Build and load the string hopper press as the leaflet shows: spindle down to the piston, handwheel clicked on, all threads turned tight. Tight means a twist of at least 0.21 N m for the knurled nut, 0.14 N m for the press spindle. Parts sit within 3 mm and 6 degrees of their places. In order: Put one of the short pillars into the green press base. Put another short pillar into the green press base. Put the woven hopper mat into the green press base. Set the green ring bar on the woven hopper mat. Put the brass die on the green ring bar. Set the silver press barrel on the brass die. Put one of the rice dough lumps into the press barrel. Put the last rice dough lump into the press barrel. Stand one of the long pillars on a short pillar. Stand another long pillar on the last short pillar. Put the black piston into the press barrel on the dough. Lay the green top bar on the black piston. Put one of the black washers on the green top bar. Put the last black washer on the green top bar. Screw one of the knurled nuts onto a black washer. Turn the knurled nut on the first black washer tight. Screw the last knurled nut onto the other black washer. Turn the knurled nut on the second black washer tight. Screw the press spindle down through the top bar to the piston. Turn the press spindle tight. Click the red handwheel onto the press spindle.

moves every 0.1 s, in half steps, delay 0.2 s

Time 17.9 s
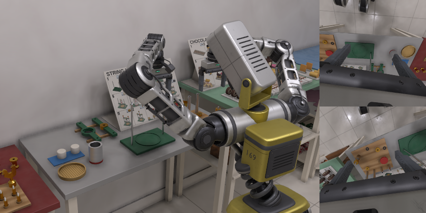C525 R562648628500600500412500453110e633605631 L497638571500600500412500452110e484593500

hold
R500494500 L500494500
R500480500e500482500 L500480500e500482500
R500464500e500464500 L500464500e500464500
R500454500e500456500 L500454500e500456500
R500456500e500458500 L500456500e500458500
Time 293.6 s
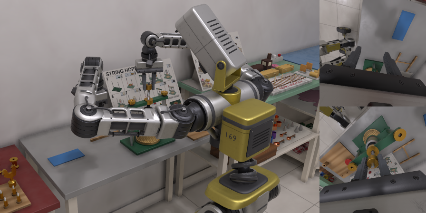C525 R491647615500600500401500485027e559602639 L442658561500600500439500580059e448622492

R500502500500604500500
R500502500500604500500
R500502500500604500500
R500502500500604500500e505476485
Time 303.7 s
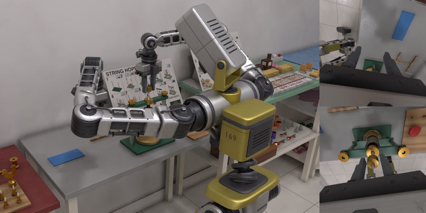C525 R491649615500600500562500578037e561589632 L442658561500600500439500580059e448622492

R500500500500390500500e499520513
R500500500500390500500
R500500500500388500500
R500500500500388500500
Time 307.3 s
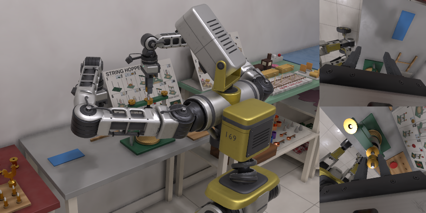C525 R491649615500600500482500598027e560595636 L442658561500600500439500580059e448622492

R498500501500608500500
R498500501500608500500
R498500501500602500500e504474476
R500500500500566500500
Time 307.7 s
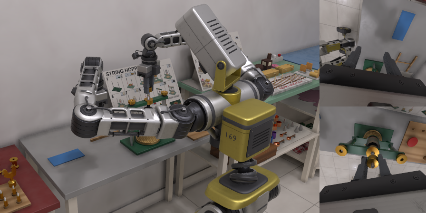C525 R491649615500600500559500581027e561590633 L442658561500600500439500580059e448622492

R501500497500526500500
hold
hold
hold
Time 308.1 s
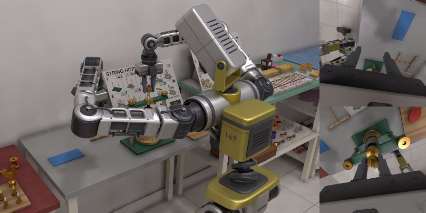C525 R491649616500600500590500544027e562587630 L442658561500600500439500580059e448622492

hold
R500500500500518500500
R500500500500534500500
R500500500500526500500
hold
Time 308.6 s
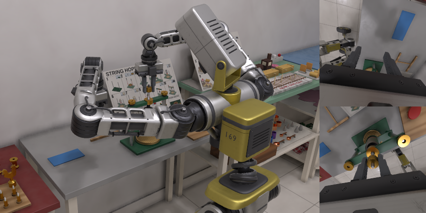C525 R491649615500600500594500533027e562586629 L442658561500600500439500580059e448622492

R500500500500504500500
hold
hold
R500500500500520500500
R500500500500534500500
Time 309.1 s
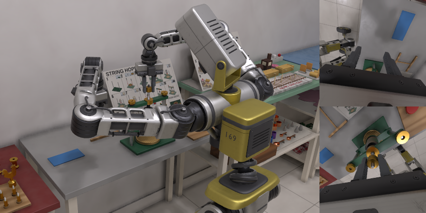C525 R491649615500600500595500530027e562586629 L442658561500600500439500580059e448622492

R500500500500526500500
hold
hold
R500500500500502500521
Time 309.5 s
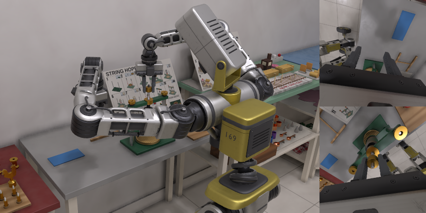C525 R491649615500600500599500515027e562585628 L442658561500600500439500580059e448622492

hold
hold
hold
hold
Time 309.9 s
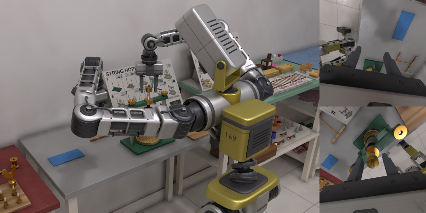C525 R491649615500600500599500514048e562585628 L442658561500600500439500580059e448622492

hold
R500472500500500500532
R499446503
R500448514500492500500
R501472531500480500500
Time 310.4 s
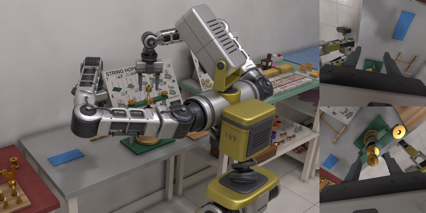C525 R491645616500600500599500514075e562584627 L442658561500600500439500580059e448622492

R501514557500464500500
R501550575500452500500
R501566585500446500500
R502568587500446500500
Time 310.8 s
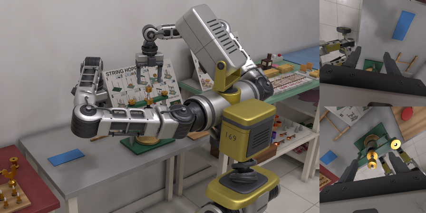C525 R492645627500600500593500538080e563588633 L442658561500600500439500580059e448622492

R504566583502446499500
R508566578501446502500
R516566568501444502500
R527566561501444502500
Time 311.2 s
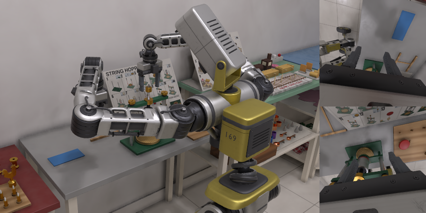C525 R492658643501600500573500568080e564596640 L442658561500600500439500580059e448622492

R542564547500444500500
R552564536500446500500e543522534
R562562522500446500500
R574562512500446500500
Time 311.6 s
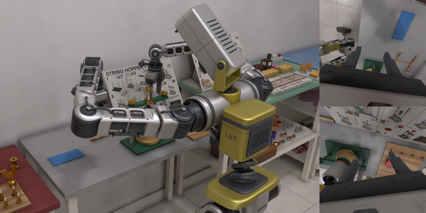C525 R499672655500600500539500592080e569605648 L442658561500600500439500580059e448622492

R581564504500446500500
R587564501500446500500
R587562498500446500500
R583558496500448500500
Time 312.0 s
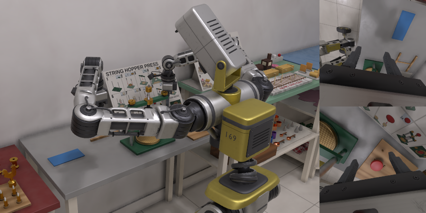C525 R518688657500600500494500600080e587611657 L442658561500600500439500580059e448622492

R567546497500458500500
R549534499500470500500
R526518500500484500500
R509506499
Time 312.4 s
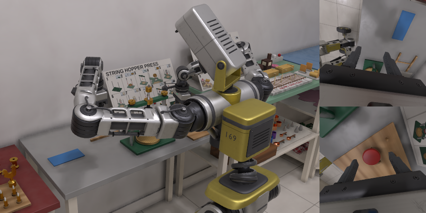C525 R532697657499600500465500594080e598615660 L442658561500600500439500580059e448622492

hold
hold
R498522497e486502500
R497544495
R495544496
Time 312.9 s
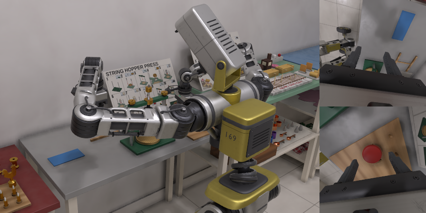C525 R534699656499600500461500592080e601616660 L442658561500600500439500580059e448622492

R497532499499502498500e491522504
R500516500e498520504
R500506500500500500500e501508502
R500500500e500500500
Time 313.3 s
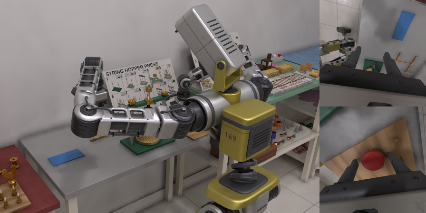C525 R533708656501600500462501592080e597621661 L442658561500600500439500580059e448622492

hold
hold
hold
R500500500500500500460
R500500500500500500460
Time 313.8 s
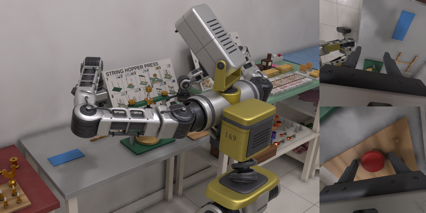C525 R533708656500600500461500592080e597621661 L442658561500600500439500580059e448622492

R500500500500500500460
R500500500500500500490
R500500500500500500490
R500500500500500500490
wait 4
R500474500
R499448498
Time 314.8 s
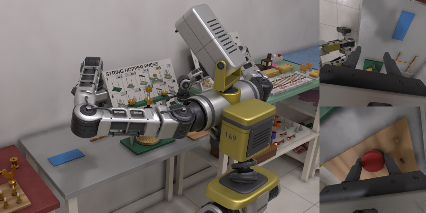C525 R533708656500600500461500592056e597621661 L442658561500600500439500580059e448622492

R493428493500498500500
R488420489500494500500
R482410483500492500500
R480404480500492500500
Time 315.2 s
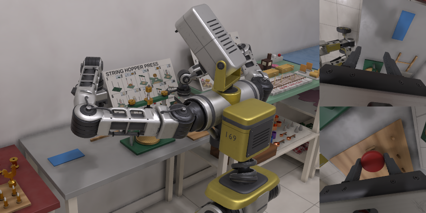C525 R533699655500600500461500592056e599616660 L442658561500600500439500580059e448622492

R477402479500492500500e487454484
R476404477499492498500e484454482
R473408472499492498500e478458481
R468414469500492500500
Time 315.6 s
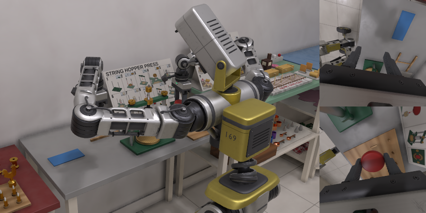C525 R528678651500600500455500589056e599608658 L442658561500600500439500580059e448622492

R461422466500492500500
R457428459500490500500
R451434453500490500500
R446440449500492500500
